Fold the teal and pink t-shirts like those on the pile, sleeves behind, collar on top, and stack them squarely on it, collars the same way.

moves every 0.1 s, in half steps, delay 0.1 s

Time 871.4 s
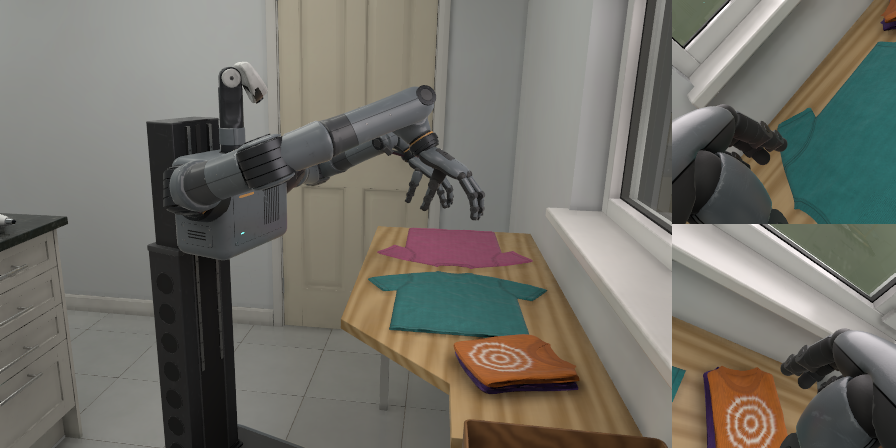C515 R563567552499600500588501452096t517487622i529606624m506607625r482607621e468536514 L569587667500600500412500547096t517513622i529394623m506393625r482393621e483577730

hold
R500494500 L500494500
R500480500e500482500 L500482500e500482500
R500464500e500464500 L500464500e500464500
R498452500e500454500 L498452500e500456500
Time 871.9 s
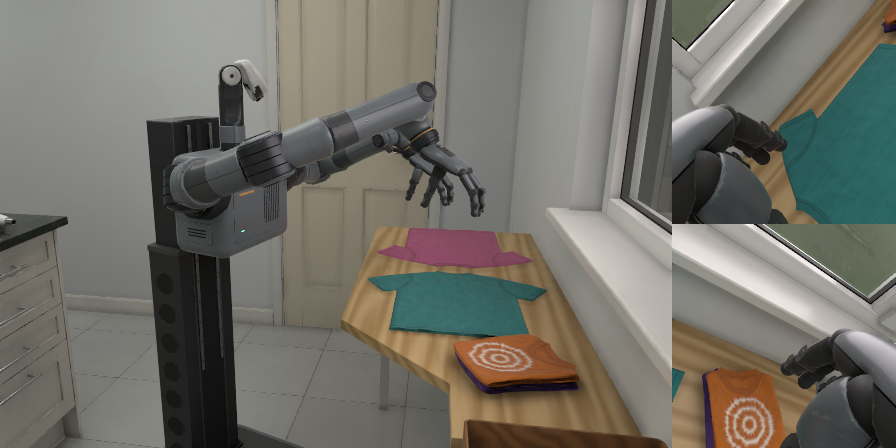C515 R563564552499600500588501452096t517487622i529606624m506607625r482607621e468534514 L569584667500600500412500547096t517513622i529394623m506393625r482393621e483575730

R498448500e500454502 L498446500e504454499
R500452500e500456502 L500452500e502456500
R500460500e500458500 L500460500e500460500
R500462500e500460498 L500462500e498460500
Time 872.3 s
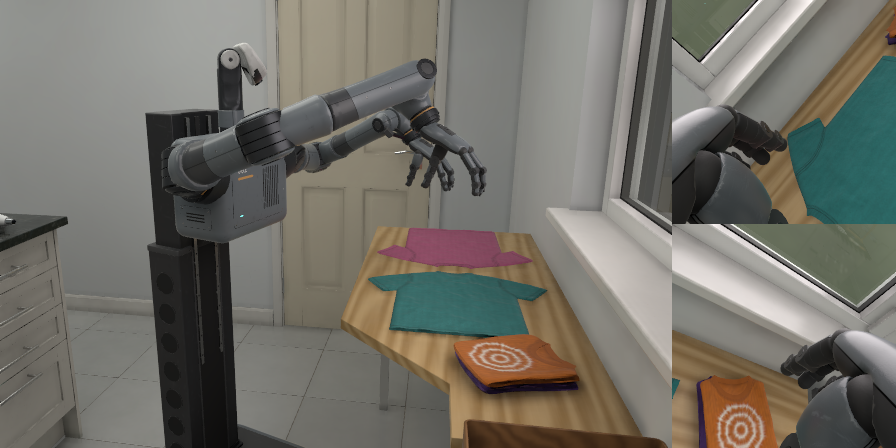C515 R563553552500600500588501452096t517487622i529606624m506607625r482607621e468524515 L569574667500600500412500547096t517513622i529394623m506393625r482393621e484565730

R500470500e499462496 L500470498e496460501
R498486500 L500486498e496476501
hold
hold
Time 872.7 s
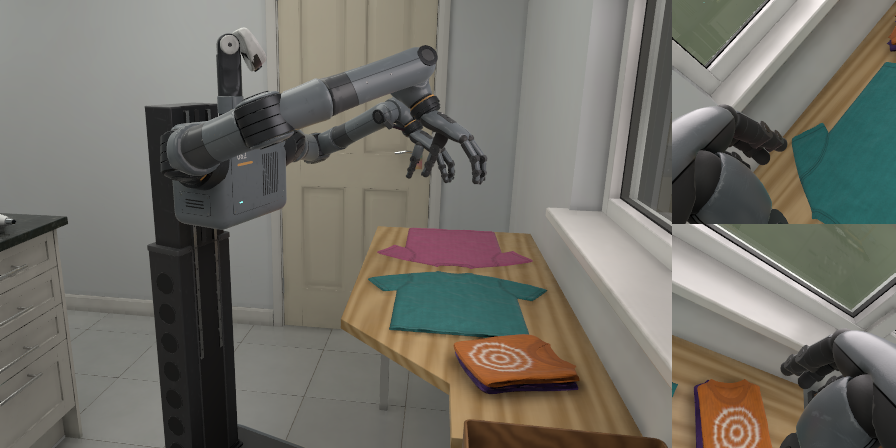C515 R562548552500600500588501452096t517487622i529606623m506607625r482607621e468517514 L569569667500600500412500547096t517513622i529394623m506393625r482393621e483558730

R502498500
hold
L498498500
B503500508
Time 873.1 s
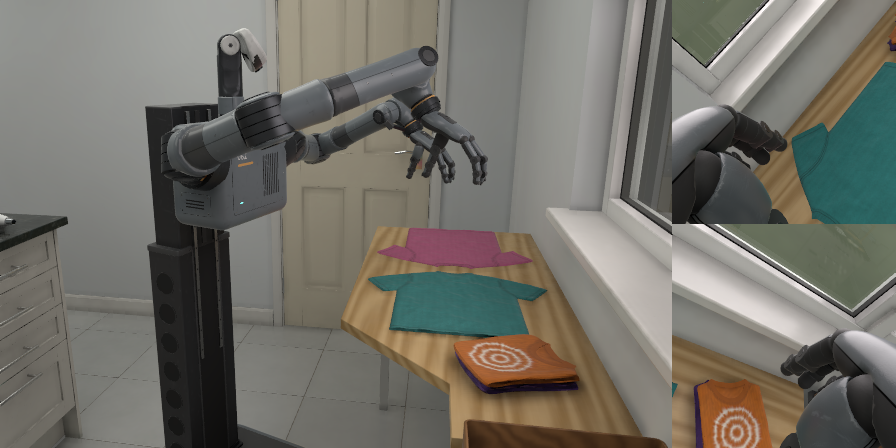C515 R563548552499600500588501452096t517487622i529606623m506607625r482607621e468517514 L569569667500600500412500547096t517513622i529394623m506393625r482393621e483558730

B509500524
L502500502 B517501543
R509504503 B522501557
R509504507 L505504505 B525501563
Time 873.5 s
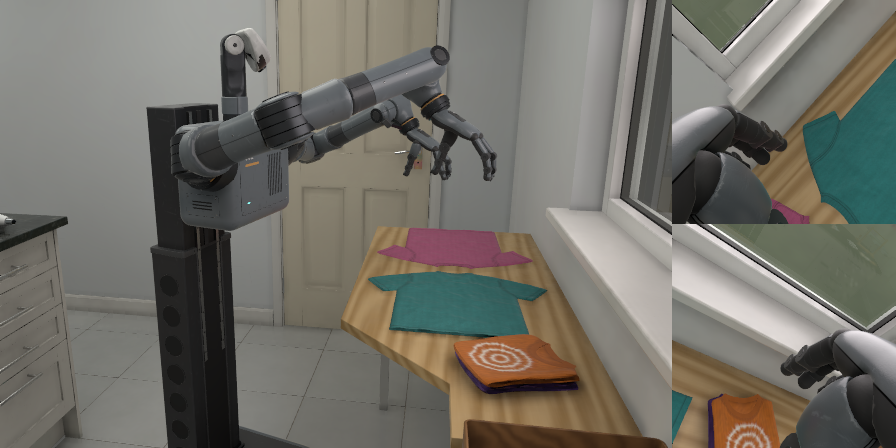C515 R572548561500600501591500460096t517487622i529606623m506607625r482607621e478517515 L568568677501600501408500539096t517513622i529394623m506393625r482393621e479558732

B526502564
B524501561
B520501551
L498498498 B515501536
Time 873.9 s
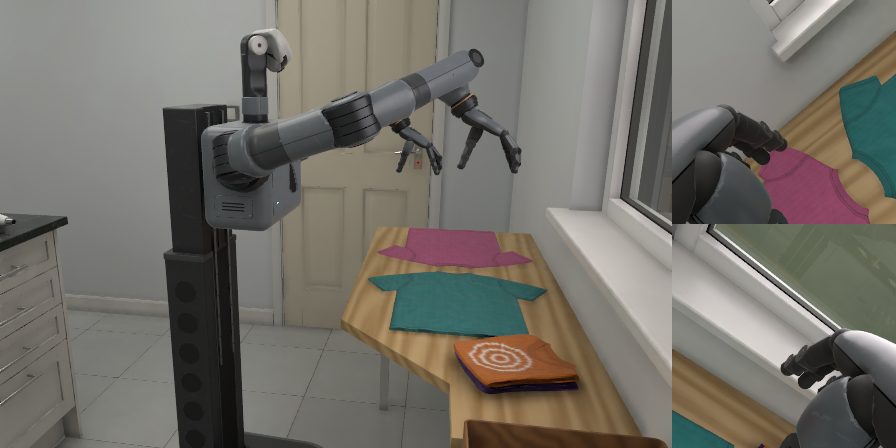C515 R591549587499600500597501477096t517487622i529606623m506607625r482607621e507517524 L565569700500600500402500521096t517513622i529394623m506393625r482393621e466558736

R497498496 B508500520
R497498494
L497496494
hold
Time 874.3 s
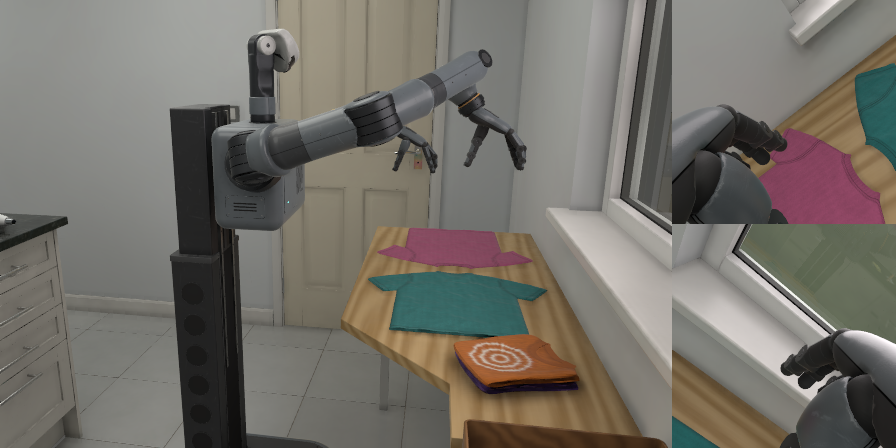C515 R595548594499600500598501483096t517487622i529606623m506607625r482607621e518517528 L564569706500600500401500516096t517513622i529394623m506393625r482393621e461558737

hold
hold
hold
hold
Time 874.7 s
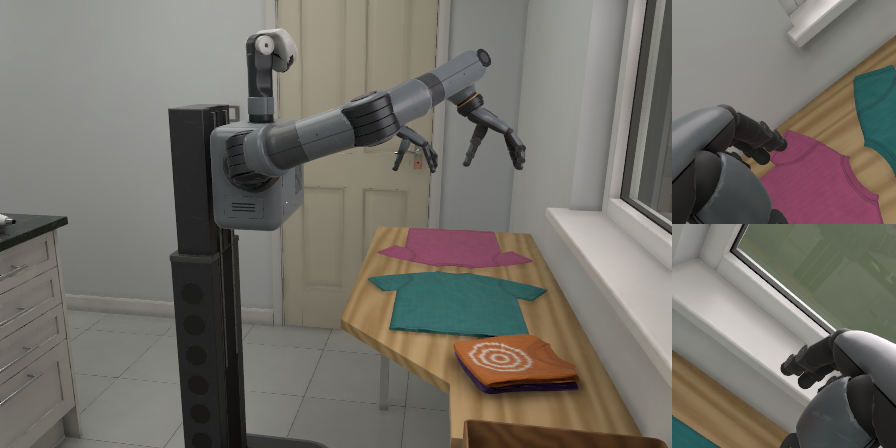C515 R595548594499600500598501482096t517487622i529606623m506607625r482607621e517517528 L564569705500600500401500516096t517513622i529394623m506393625r482393621e462558737

hold
R489510494t500501500r500499500 L503512491500498500500r500502500
R480522491t500506502i500497501m500498500r500497500 L509526484500496500500t500493502i500504501m500502500r500504500
R474530488t500502501i500498501r500498500 L513536480500494500500t500498501i500502501r500502500
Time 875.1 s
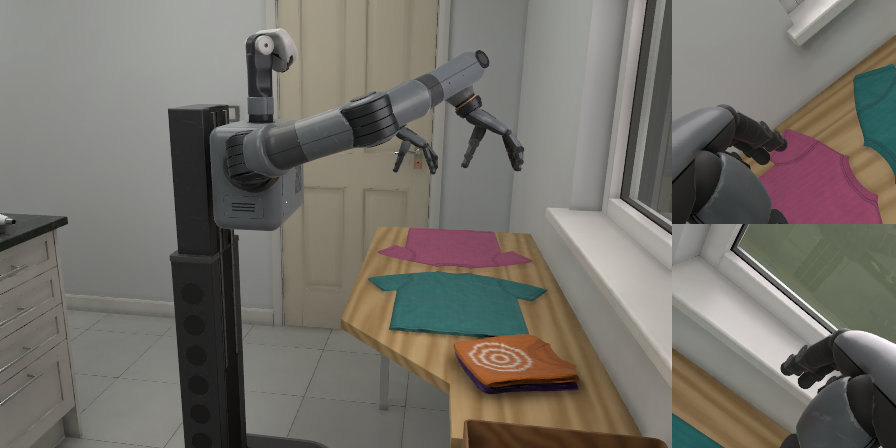C515 R593550593500600500598500482096t517488622i529606624m506607625r482606621e517517527 L564570704500600500401500515096t517513622i529394623m506393625r482394621e462558737

R469534487t500508502i499494502m500495500r500496500 L512540476500494500500t500495501i500503501m500503500r500505500
R465538486t500501500i500497501 L511546472500492500500t500481504i499511503m500509501r500504500
R461544486t500502500m500498500 L509550470500492500500t500495501i499507501m500505500r500505500
R459548485t500499500r500497500 L506552466500492500500i500504500m500505500r500505500
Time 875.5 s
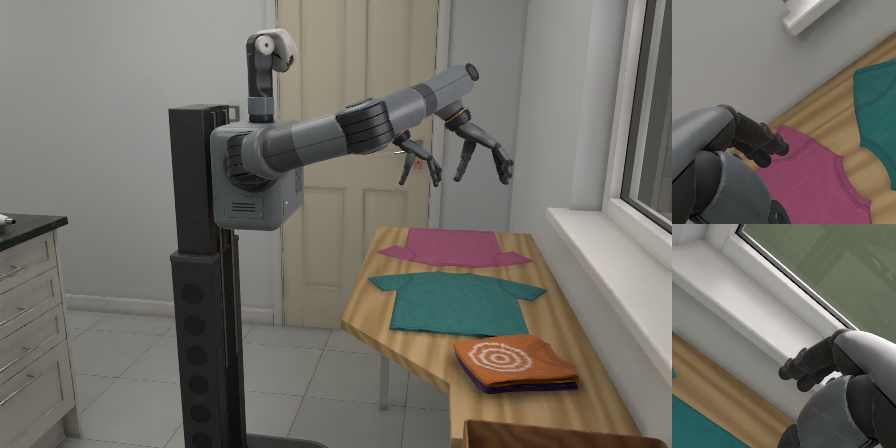C515 R586558590500600500598500482092t517493623i529601625m506602625r482602621e514520520 L567580698500600501400500510084t517501625i528402626m506399625r483399621e463557737

R456554483500500500500t500508502i500496501m500498500r500495500 L506556464500490500500t500503498i500501498m500504499r500505500
R455558484t500500501i500499499r500498500 L503558461498488498500t500497499m500504500r500505500e511480502
R452560482t500504499i500495499m500492500r500495500 L500558455498488498500t500495499i500504499m500505500r500505500e518480501
R450564482t500500499i499494499m500495500r500495500 L496560454500488500500t500494499i500505500m500505500r500505500e523484502
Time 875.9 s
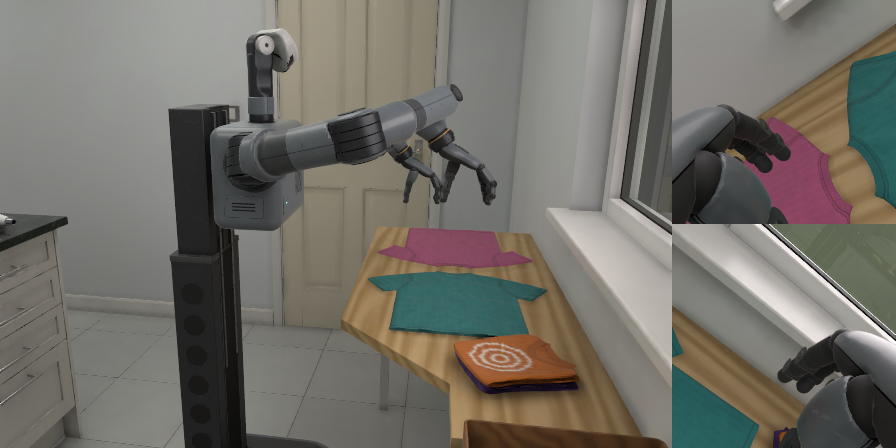C515 R577570587500600500598500482087t517496625i528598626m506601625r483598621e510524512 L569592690500600500400500502078t517500624i528405625m506404624r483405621e465554738

R450568482t500504499i500495500m500493500r501493500 L494560452500488500500t500497499i499506500m500507500r500505500e531480501
R451572484t500503500i500495500m500495500 L491560451500488500500t500497500i499506500m500505500r500505500
R451572486t500506500i500495500m500493500r500495500 L489556447498488500500t500496500i499506500m500507500r500505500
R451574488t500510500r500495500 L481554447498486500500t500495500i499506500r500505500
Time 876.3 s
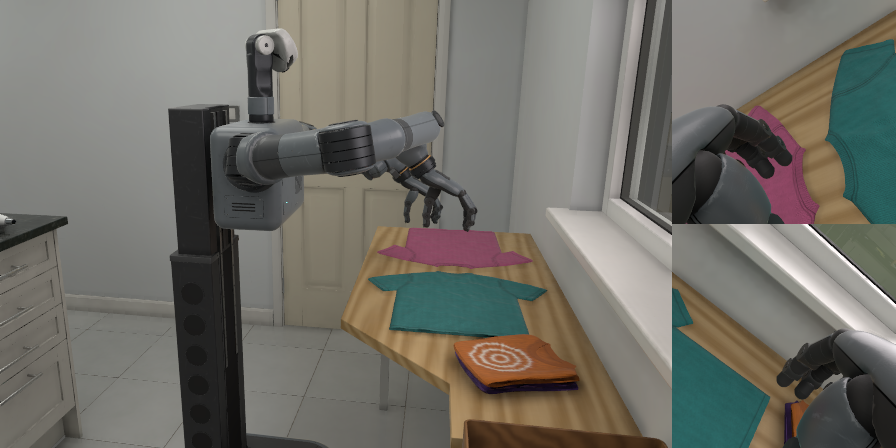C515 R566585583500600500598500482076t517500624i528592625m506593625r483592621e505528506 L568606680500600501400500492067t517495624i527412624m506411625r484411621e473549738

R456570489500498500500t500511500i499494500m500493500r501493500 L475550448500486500500t500493500i499506500m500507500r501507500
R464556490t500511500i499490500m500490500r501490500 L474538458500490500500t500496500i499505500e525542494
R475542494i500494500m500496500r501494500 L476526468498494500500t500496500i500505500m500505500r500505500e492602489
R479534496t501520498i499487499m500493499r500495500 L477522474498494500500t500496500i500504500m500505500r500504500e467654473
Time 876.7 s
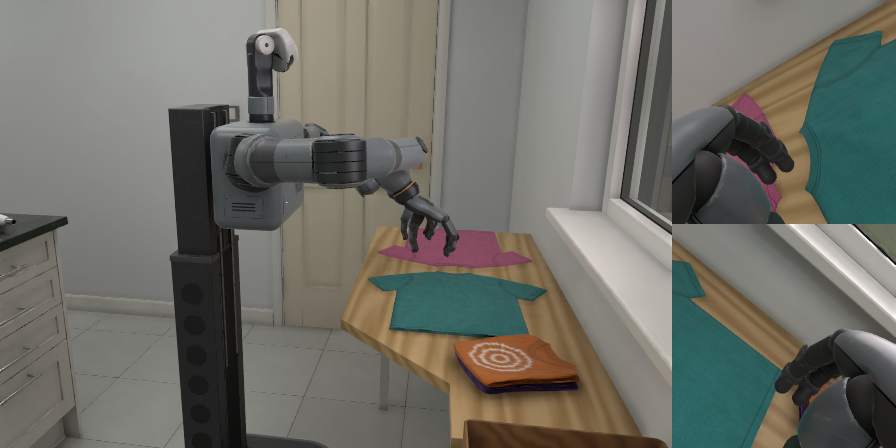C515 R557599580500600500599500483055t517512624i527583625m506583625r484583621e502533502 L563615670501600500401501484054t517489624i527419625m506418625r484418621e482551737

R479534496t500501500i500498500m500497500r500497500 L476522476500492502500i500504500m500505500r500505500e467650459
R474546492t499502500i500495500m500495500r500495500 L468526469500492502500t500496500i500504500m500505500r500505500e463638439
R468562489t499498500i500498500m500496500r500495500 L458532459500490500500t500496500i500504500m500504500r500505500e458622432
R464568490t500503500i500495500m500495500r500495500 L452536456500488500500t500496500i500504500m500504500e458598432
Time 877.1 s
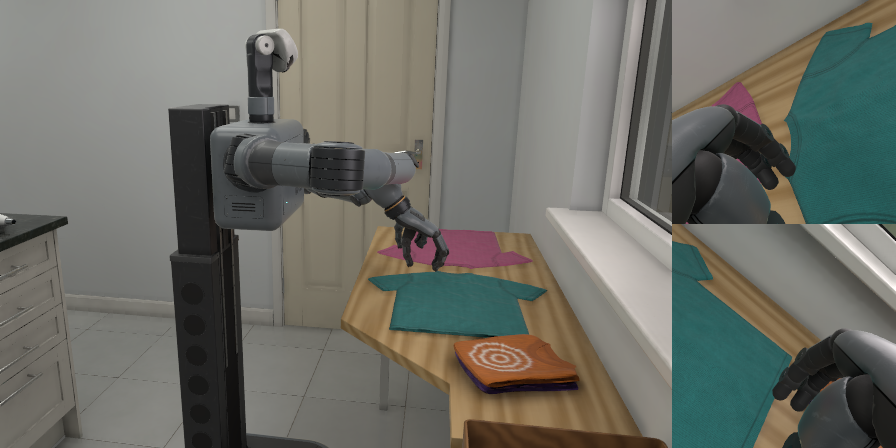C515 R552608579500600500599500483043t517518624i526577625m506579624r485578621e501537500 L557620663500600500403500478044t517485624i526424625m506424625r485424621e474582728

R466566494i500495500m500495500r500495500 L452536460500488500500t499496500i500503500m500503500r500503500e470554456
R471560499t500504500i500496500m500496500r500495500 L456534469500490500500t499496500i500502500e482520481
R476558502t500504500i500496500m500495500r500496500 L460532479500492500500t500494499i500503499m500502499r500502500e484508493
R482554501t500504499m500499500r500497500 L461530484500492502500t500499500i500500501m500501500r500501500e483506495
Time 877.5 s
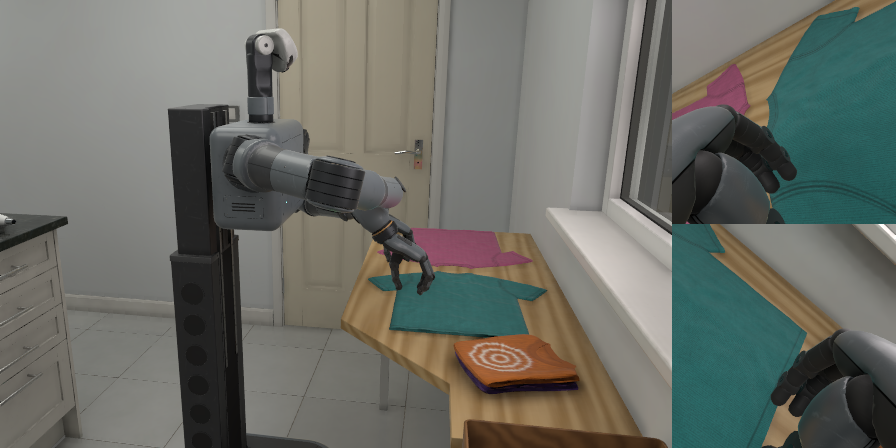C515 R545623578500600500599500483034t517522624i526571625m506573624r485572621e500543499 L547628655501600500405501470036t517480624i526427625m506427625r485427621e468596718

R484548501t501514497i499492498m500496499 L461526486500492502500t500497500i500502500m500501500r500501500e481504495
R488540500t500501500i500499500m500498500 L466522490500494500500t501490498i500505499m500503499r500501500e479502498
R490536500t500505499i500497499 L470518493500496500500t500499500i500501500m500499500e482500499
R494522501t499494502i500504501 L479512496m500500501e488500500
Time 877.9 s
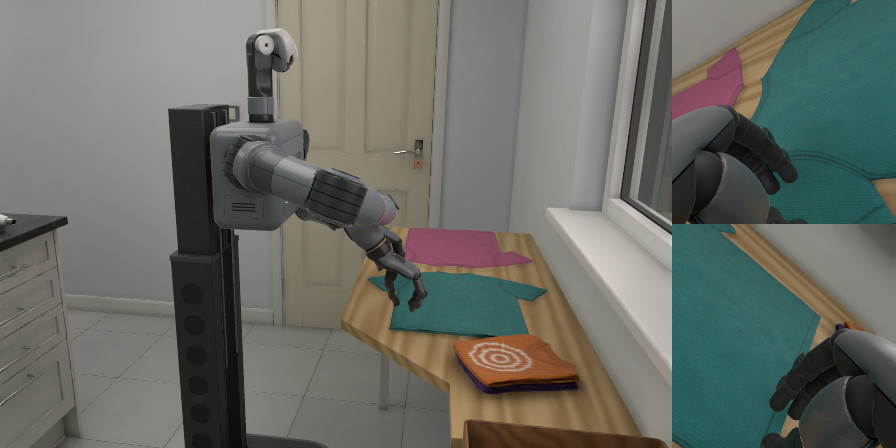C515 R542633578500600500599500483022t517530622i525566624m506570624r485570621e501549500 L539634652501600500406501465027t517474623i526431624m506429624r485428621e463597717

R496508503 L492504499m500499501e496500501
R498502500
Rt500498500
L500500500
R500502500 L500504500
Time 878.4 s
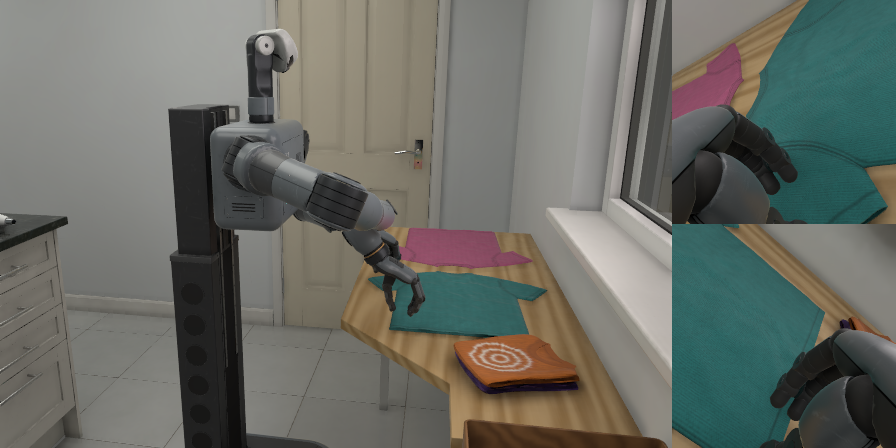C515 R541635578500600500599500483028t517525624i526569624m506569624r485570621e501551501 L537635652500600500407500464032t517477623i526429625m506428625r485429621e462597717

R500506500 L498508502500498500500
R498510498 L496510503
R498512500 L494510503
R498510500 L494510503
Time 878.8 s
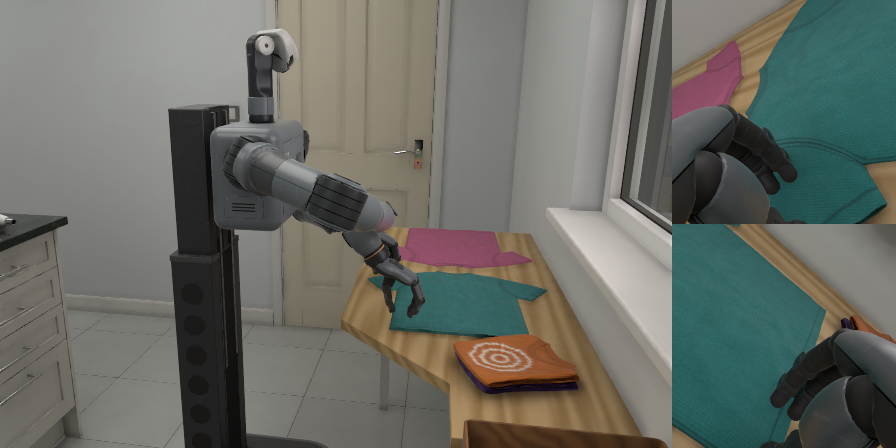C515 R541636578500600500599500483028t517525623i526569625m506569624r485570621e501552501 L537636652500600500407500464032t517477623i526429625m506428625r485429621e461597717

R498510500 L496510503
R498512500 L498510502
R498512498 L496510503
R498510498500502500500 L496510503
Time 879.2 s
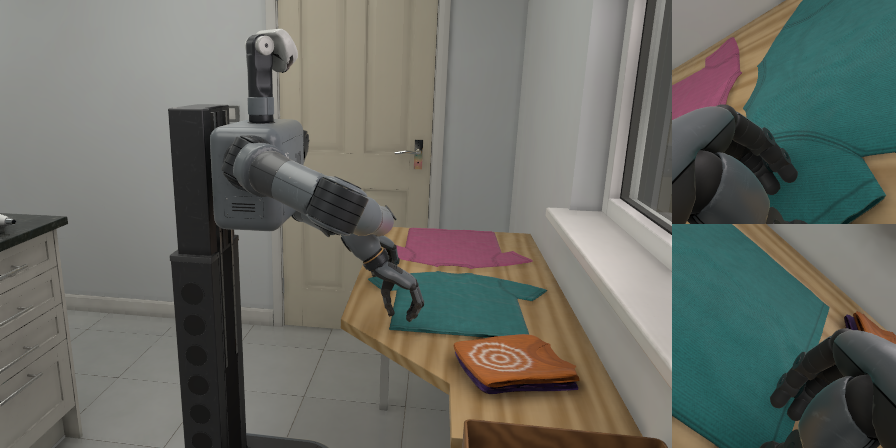C515 R540639578500600500599500483028t517525623i526569625m506569624r485570621e501554501 L536638653500600500407500464032t517477623i526429625m506428625r485429621e460596718

R498510498 L496510503
R496512499 L496510503
R498510498 L496508503
hold
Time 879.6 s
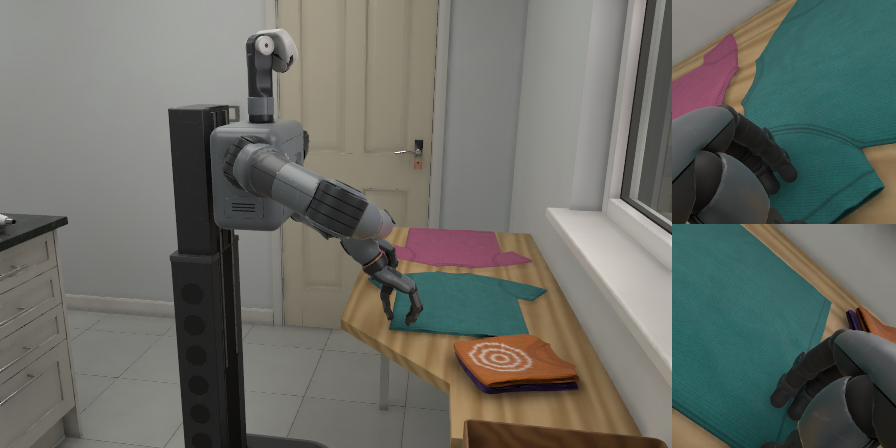C515 R540641577500600500598500482028t517525623i526569625m506569624r485570621e501555501 L535641654500600500407500464032t517477623i526429625m506428625r485429621e459595718

hold
hold
R498500500 L500502500
R498502500 L500504500
R500506500 L500506500
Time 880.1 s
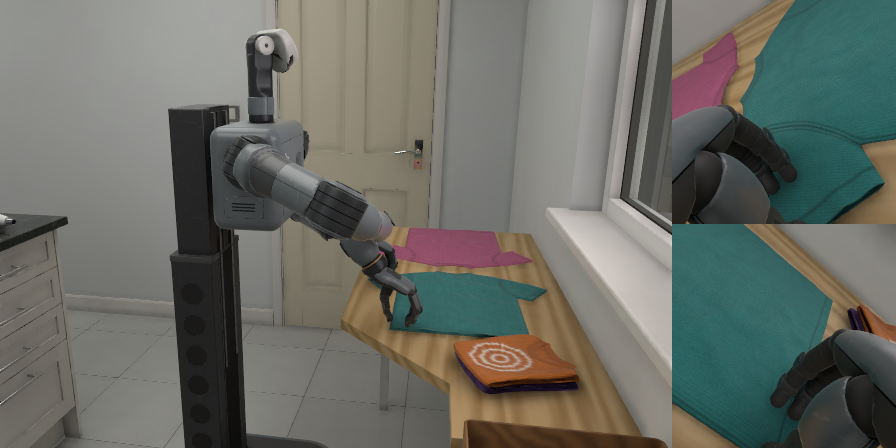C515 R539642577500600500598500482028t517525623i526569625m506569624r485570621e501555501 L535641654500600500407500464032t517477623i526429625m506428625r485429621e458595718

R500506500 L500506498
R500506500 L500506498
R500506500 L500506500
R500506500 L500506500
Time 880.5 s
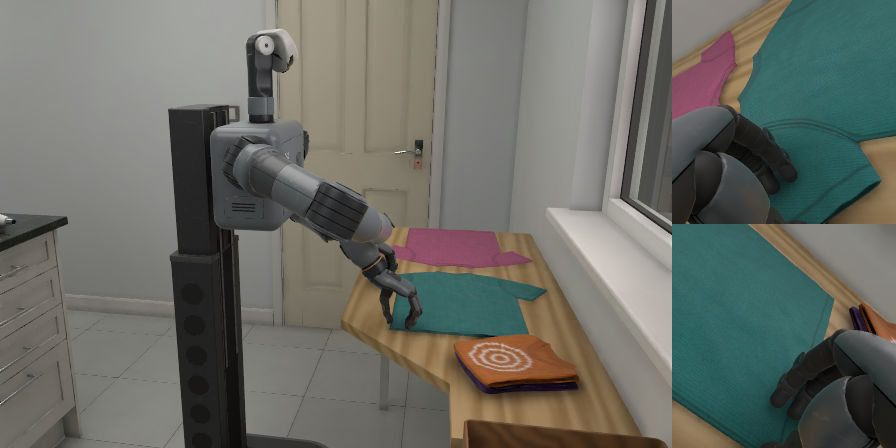C515 R540643577500600500598500482028t517525623i526569625m506569624r485570621e501556502 L535643654500600500407500464032t517477623i526429625m506428625r485429621e458596718

R500506500 L500506500
R500506500 L500506500
R500506500 L500508500
R500506500 L500506500498500502500
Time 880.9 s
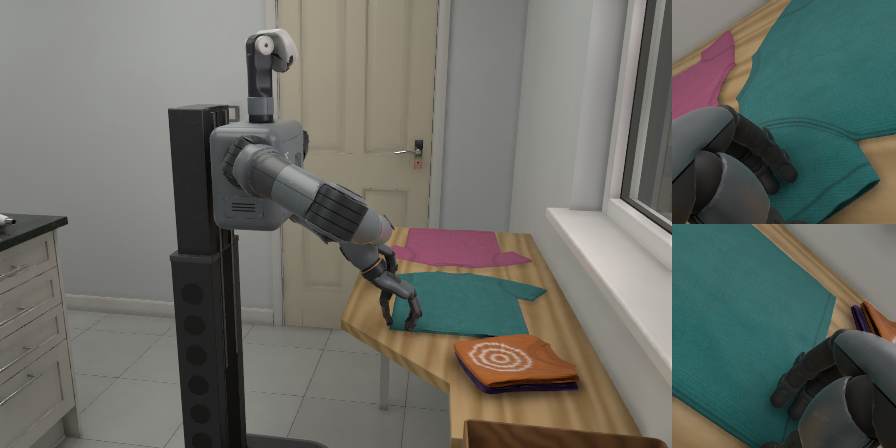C515 R539644577500600500598500482028t517525623i526569624m506569624r485570621e501557502 L535644654501600500407501464031t517477623i526430625m506429624r485429621e458596718

R500506500 Li500499500
L500506500500500502500
Rm500500501
Ri500500501
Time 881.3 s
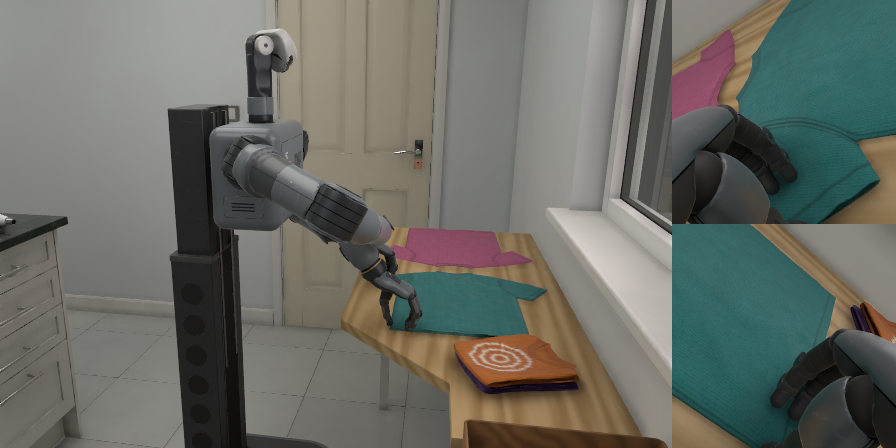C515 R540644577501600500598499482028t517524623i526569624m506569624r485570621e501557502 L535644654501600500407501463032t517478623i526430625m506429624r485429621e458596718

hold
L498506502i500499500
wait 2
Ri500498500r500497500 L500506500t500498500i500501500m500502500r500502500
R502506500t501507499i500495499m500498500r501492500 L502508502t501487497i500506499m500503499r500505500
Rt501516496i499490497m500495498 Lt502475493i499513497m500507498
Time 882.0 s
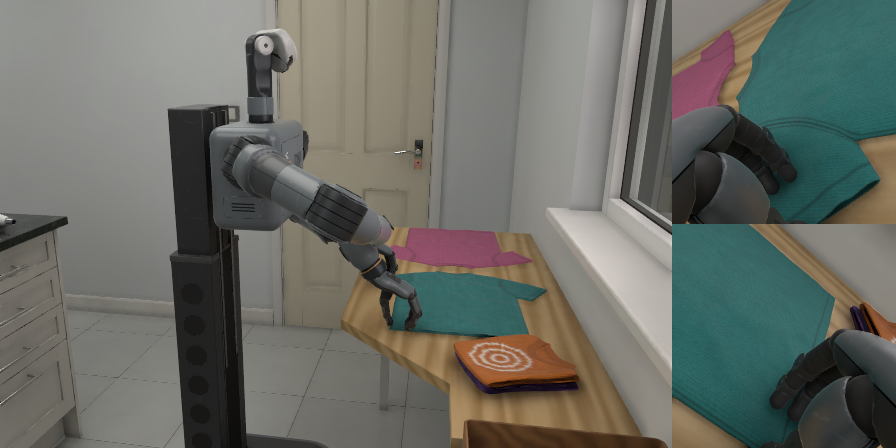C515 R540644577501600500598499482027t517525623i525568625m506569625r485569621e501557502 L535644654501600500407501463031t517477623i526429624m506429624r485429621e458596718

R502506500t503528490i499483494m500492497 L502506502t504464485i498520494m500510497r500504500
R502504500t504533485i498480492m500489496r500497500 L502506502t504470486i498519494m500510497r500503500
R504502499t504526487i499484494 L504504501t503481491i499514495m500509498r500504500
R504502499i499485494m500493498r500497500 L505504503t503482492i499515495r500505500
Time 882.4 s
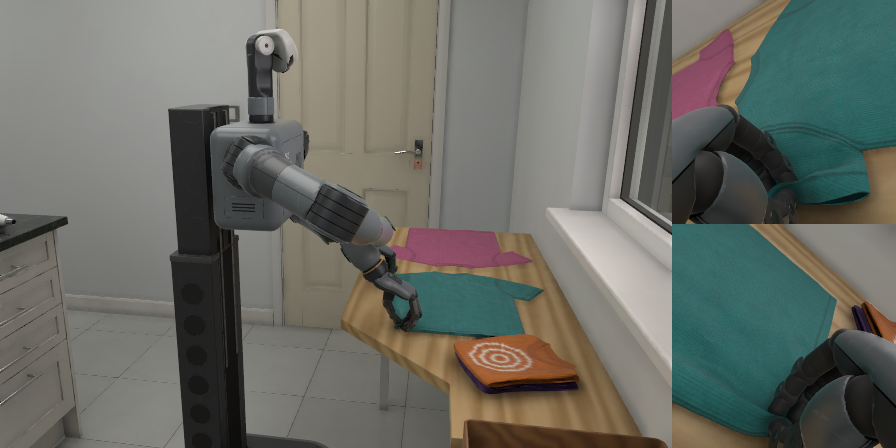C515 R540645577500600500598500482000t518544618i525557622m506561622r486562621e501557502 L536644654500600500407500463000t518454617i525440622m506438621r486434621e458596718

R504504499t504521490i499484494m500495499r500497500 L505506503t503481491i499516494m500506499r500505500
R506504499t504521489i499482493m500494499r500496500 L505506503t504480489i499518493m500507498r500505500
R506506499t504522489m500494499 L507506503t504479489i498519493m500508498r500504500
R506506497t504523488i498481493m500492498r500496500 L507508503r500503500
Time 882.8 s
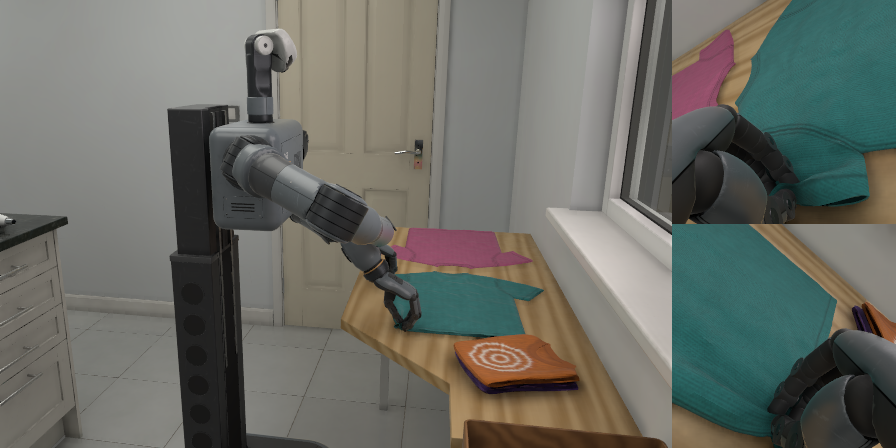C515 R541645577500600500598500483000t517546618i524557623m506557622r486558621e501557502 L537644654500600500407500464000t517453618i525440623m506441622r486440621e458596718

R506506497t505524487i498481492 L507508503t504478488i498519492m500509497r500502500
R508506499i498480492m500492497r500497500 L507508503t504477488i498520492m500509497r500503500
R508508499t505526486i498480491m500491497r500498500 L507506503t505476487
R508508497r500498500 L507508503m500509496
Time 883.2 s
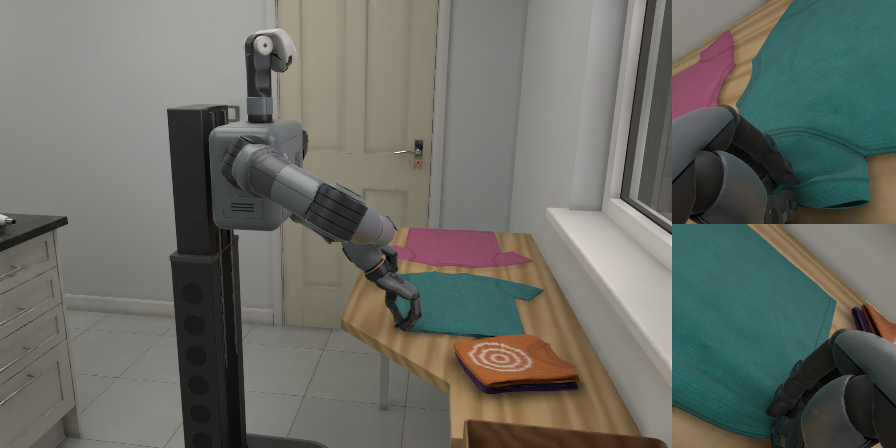C515 R541645577501600500598499483000t516545619i524556623m506556623r487554621e501557502 L538644654501600500407500464000t517453618i525441623m506442623r487443621e459596718

R506506497i498480491m500491496r500498500 L505508503t505475486i498521491m500510496r500502500
Rt506527485i498479491r500498500
Ri498479490m500490495
Rt506528484i498479490 Lt505474485i498522490m500511495r500501500
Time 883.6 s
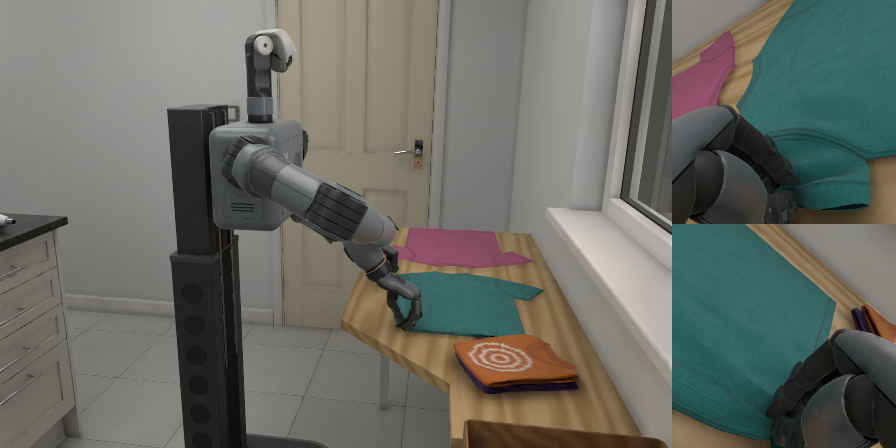C515 R542645577501600500598499483000t516545620i524554624m506555623r487552621e501557502 L538644655501600500407500464000t517454619i525442624m506442624r487446621e459596718

R502506500r500499500 L500506502
hold
hold
Rt506529484
hold
hold
Ri498478489m500489495r500499500
Rt506529483
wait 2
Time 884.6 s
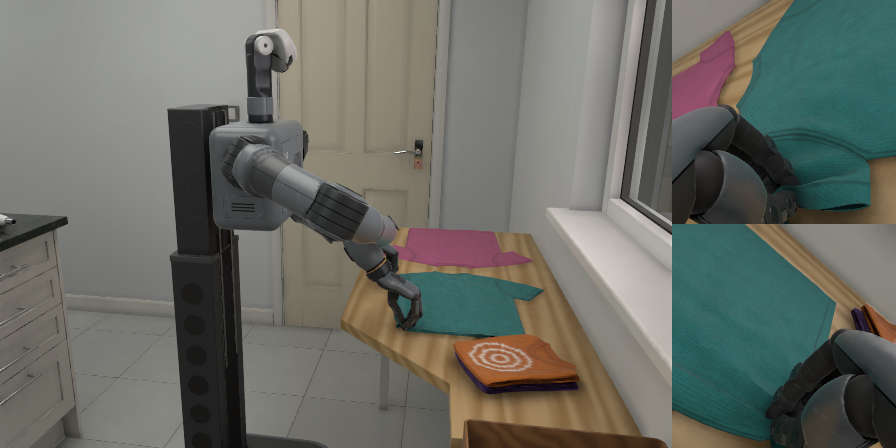C515 R542644577501600500598499483000t516545620i524554624m506555624r487550621e501557502 L538644655500600500407500464000t517454619i525442624m506442624r487447621e459596718

R502506498500500502500 L504504501
R504502497 L506498501500502502500
R504500497 L510492500500504502500
R506496497500500502500 L512486498500504502500
R506494497501500504500 L511482496500506502500
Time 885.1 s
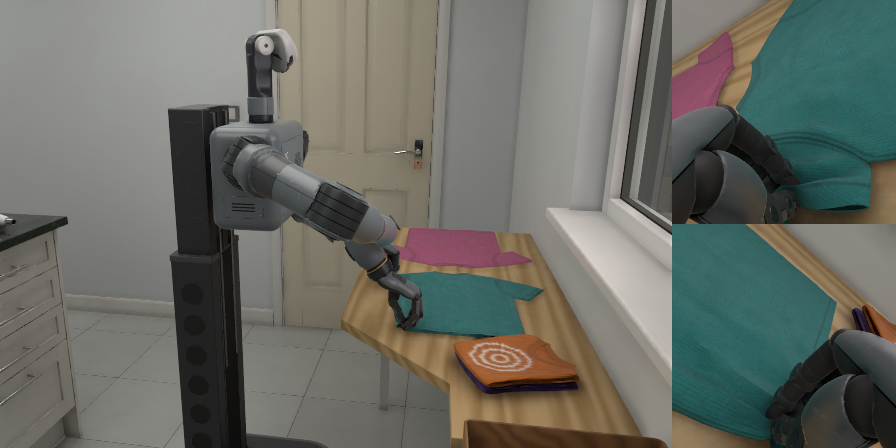C515 R543644577500600500598500483000t516545620i524555624m506555624r487550621e501556502 L539643655500600500406499465000t517454619i525441624m506442624r487447621e460596718

R504492497 L513480496500508502500
R504490499500500502500 L515478495498508502500
R506488499501500504500 L515478495498508502500
R508488499501500506500 L520478497498510502500
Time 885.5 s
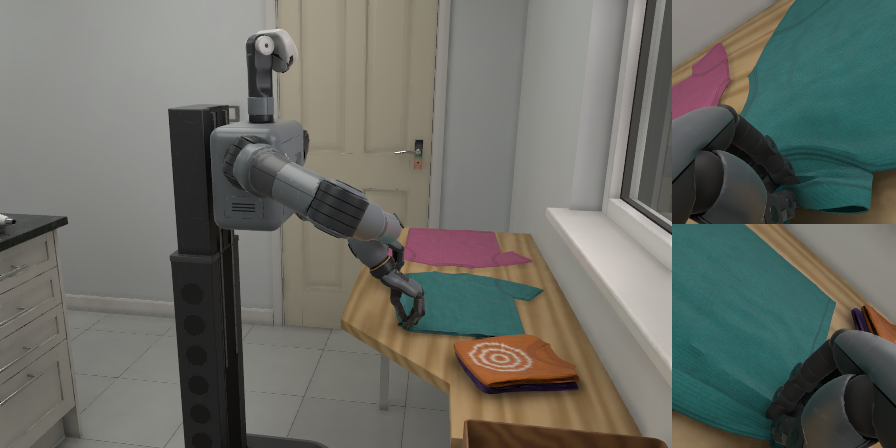C515 R544643577498600501598503483000t516546620i524555624m506556624r487550621e501555502 L542639654498600499405498470000t517454619i525441624m506442624r487447621e463596718

R508490499501500506500 L522476496499510504500
R510490496501500506500 L523474494499512504500
R510490496501500506500 L523476494499514506500
R510488498501500508500 L528474495499516506500
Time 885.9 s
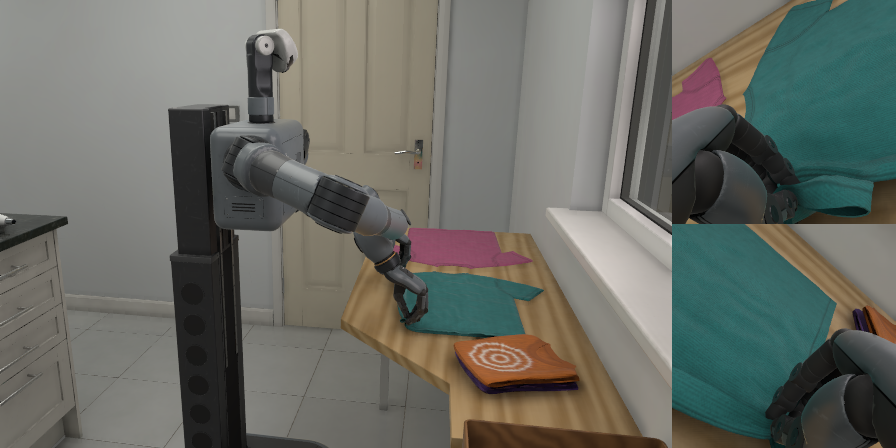C515 R545640576493600501598507483000t516546620i524555624m506556624r487550621e501552501 L547633653495600499403495477000t517454619i525441624m506442624r487447621e468595719

R512488498501500508500i498477489 L530472495499518506500
R514488498502500510500m500488495 L533470492499520508500
R514488498502500512500 L537468492500522512500t505474485e555488501
R518488497502500514500t506530483r500499500 L541470493500524512500
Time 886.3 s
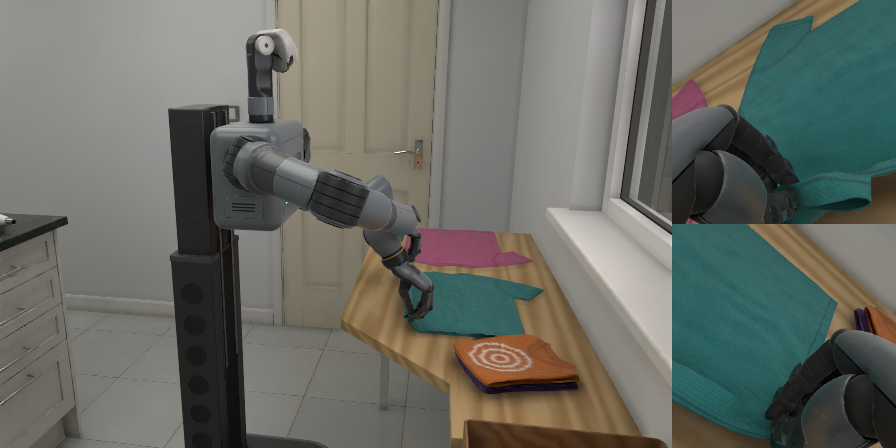C515 R547638576487599502598513483000t516546620i524554624m506555624r487550621e502550501 L553627652489599499401489490000t517454619i525441624m506442624r487447621e477594719

R518488497502500514500m500488494 L543472492500524514500
R516492497502500514500 L541478491500526514500r500501500
R516494497502500514500i498477488 L541484491500526514500
R518498497502500514500r500499500 L541494491502524514500t505474485i498523490
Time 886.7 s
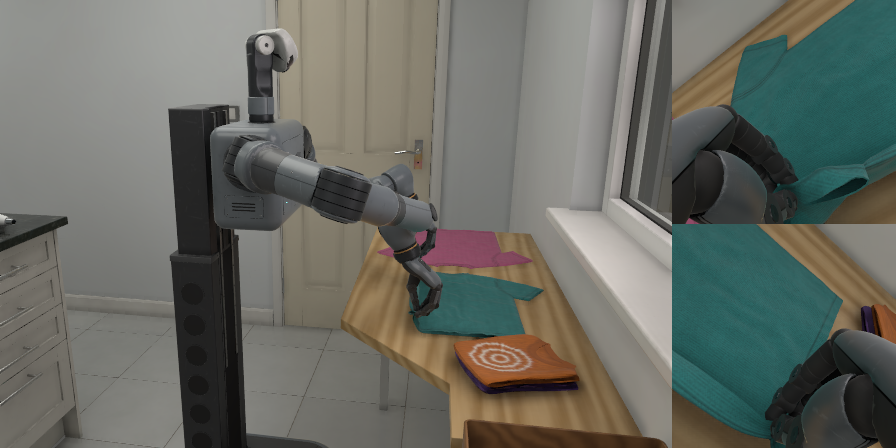C515 R551635575477597504596524483000t516546621i524554625m506555625r487549621e503549502 L562621650478598503403478509000t517453619i525441624m506442624r487447621e490592718

R518500497502500514500 L541504491502524514500
R518504497503500516500 L541514491502524514500
R516504497505500515500 L541522491502524514500t505473484i498523489m500512495
R515506495504500513500 L541526491504522513500
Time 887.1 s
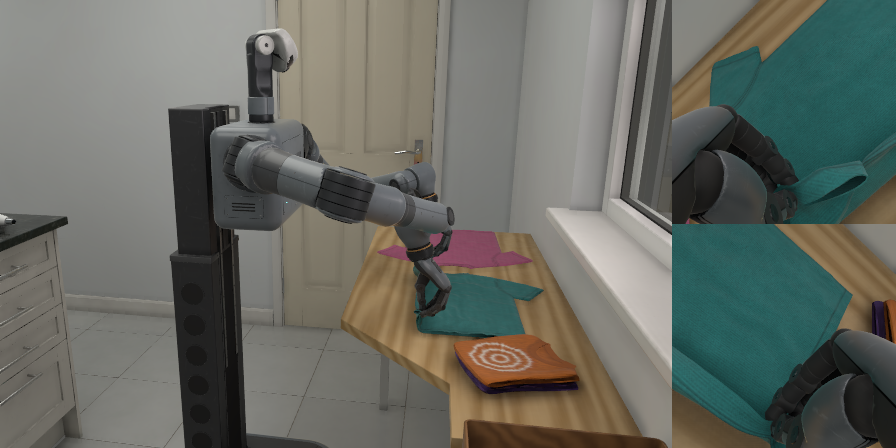C515 R554635575466594505592535484000t516546621i524554625m506555625r487548621e505549504 L570621649468594509409467526000t517453620i525442625m506442624r487448621e501590714

R515506495502500514500 L539528489506520511500
R513508496502500514500 L535528490506520509500
R513508496502500512500 L531528493504518510500r500501500
R512506498502500510500 L529524493504514510500
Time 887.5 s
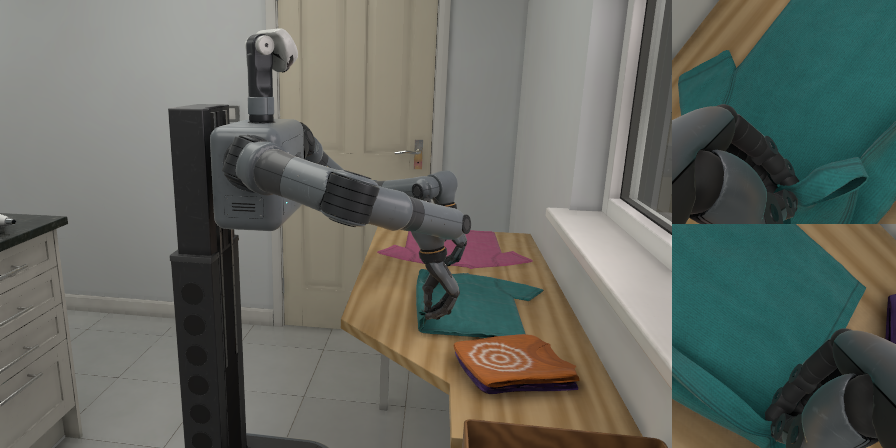C515 R557636574456589508588545485000t516546621i524554625m506555625r487548621e507551506 L579627647461590519418457538000t517453620i525442625m506443624r487448621e511588707

R510506500501500508500 L528522495505512507500
R510508498501500508500 L524522496505512507500
R510508498501500508500 L522520496505512505500
R510506498501500506500 L519518495503510506500
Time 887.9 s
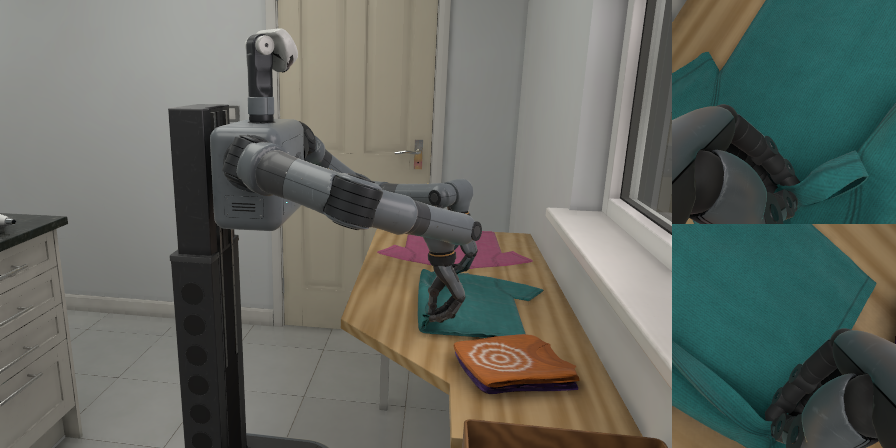C515 R560638574450586509585551485000t516546621i524554625m506556625r487548621e509553509 L585632646457586526426450545000t517453620i525442625m506443624r487448621e518587701

R508506497501500506500 L519518495503508504500
R508506499 L516516497503508504500
R508506497501500504500 L514516498505508503500
R506506499501500504500 L512514498503506504500
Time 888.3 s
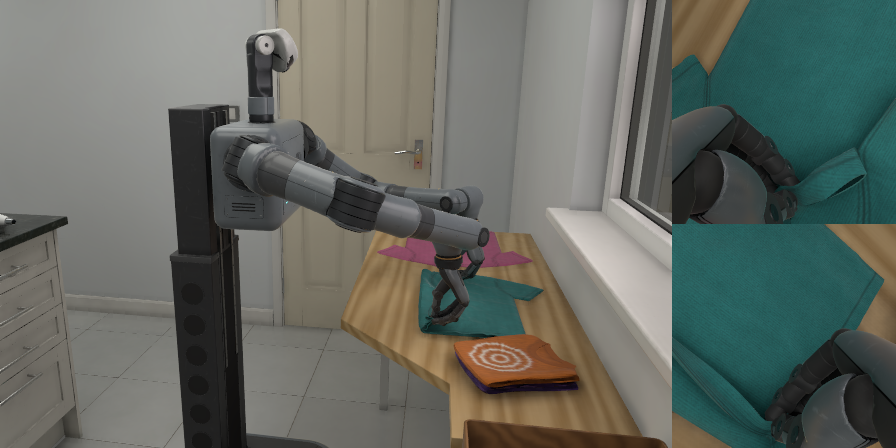C515 R562639573446584510582555486000t516546621i524554625m506556625r487548621e510555511 L589636646455584531432445548000t517453620i525442625m506443624r487449621e522586696

R504506499501500504500 L511514496502504502500
R504504499 L510512498502504502500
R504504499500500502500 L508510499
L506506499
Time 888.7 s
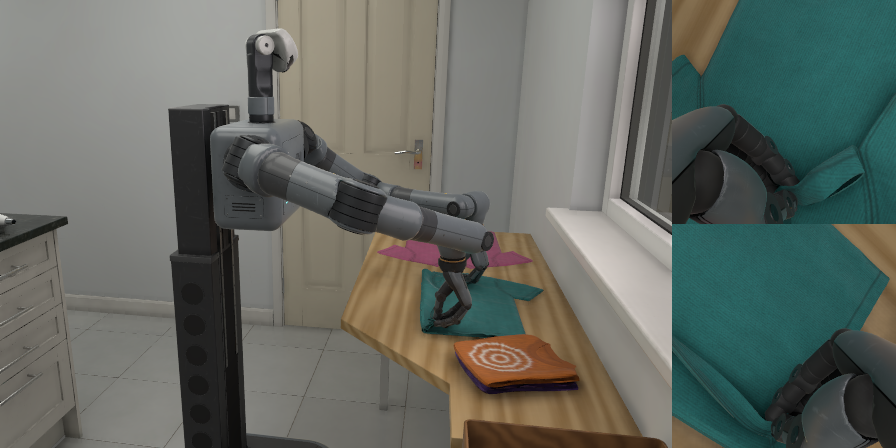C515 R563640573444582510581557486000t516547621i524554625m506556625r487548621e511556512 L591639645454582535435443550000t517453620i525442625m506443624r487449621e525586693

R500500500
hold
hold
hold
R500500500500500498500
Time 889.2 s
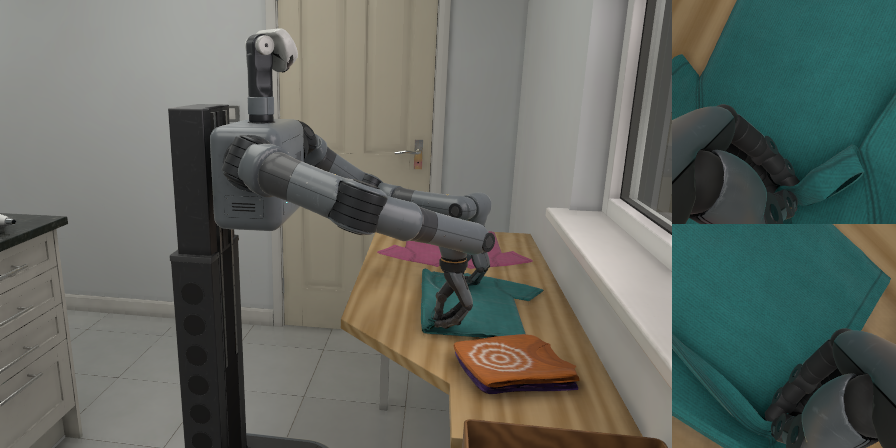C515 R563640573443582510580558486000t516547621i524554625m506556625r487548621e511557512 L592640645454582535435443550000t517453620i525442625m506443624r487449621e525586692

R502500500499500494500t505525487i498480491m500489495r500501500 L500498500498500498500t504478488i498520491m500510495r500499500
R502498500499498492500t503507496i499493496m500497497r499507500 L502498498497500494500t502494497i499510496m500503498r499494500
R500496500499498492500t501494502i500501499m500500499r499508500 L502498498497500492500t500509503i500501499m500499500r499492500
R502498498499500492500t501484503i501509500m500507500r499515501 L503498495495500493500t500517504i501494500m500493500r499492500
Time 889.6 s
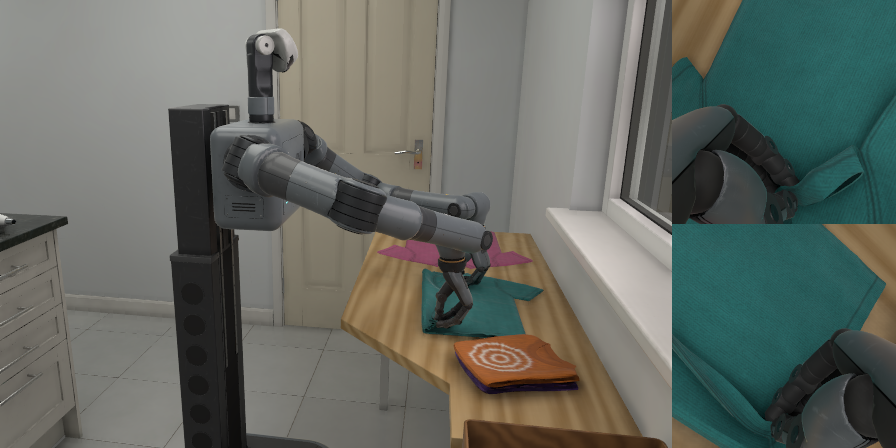C515 R563640573447584509583554486000t516546621i524555625m506556624r487551621e510556512 L593640645457584533433445551000t517454620i525442625m506442624r487446621e525586693

R504498499499500492500t502487503i500504500m500503500r500505500 L503498495495498495500i500497500m500496500
R504498499499500492500t501485502i501508500m500508500r499508500 L505498495495498495500t500515502i501492500m500493500r499493500
R506498499496500490500t500496501i500502500m500502500r500501499 L507498495493500493500t500504500i500498500m500498500r500496500
R510498498496500489500t500493500i501507500m500507500r499507500 L509498492492500491500t500504500i500495500m500495500r499494500
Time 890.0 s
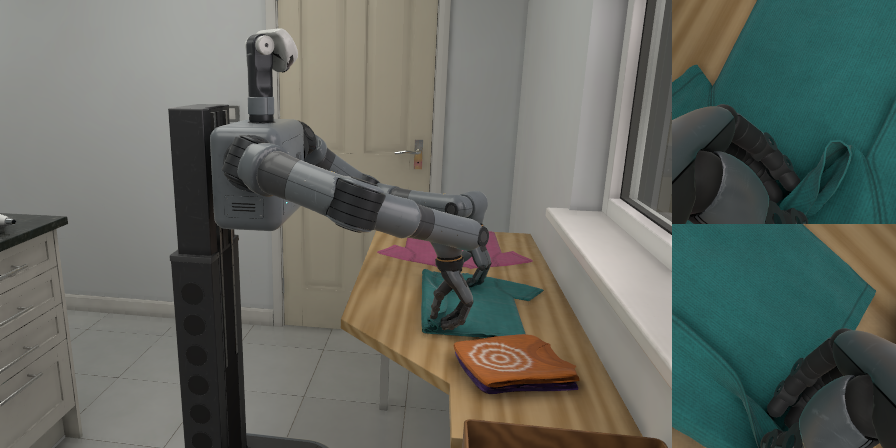C515 R564640573452587508586549486015t517531624i525562624m506562624r486561621e510555510 L594639644460587530431450552018t517471624i525437624m506436624r486437621e523587694

R516496499498500488500t500499499i500502500m500502500r500503500 L513498492492500489500t500501500m500497500
R520496497498500488500t500495499i501505500m500505500r499506500 L516498489492500489500t500503500i500496500m500496500r500496500
R522496496498500486500t500499500i500502500m500502500r500502500 L518496487492500489500r500497500
R522496496498500486500t500497500i500503500m500503500r500503500 L518496487492500489500t500503500i500498500
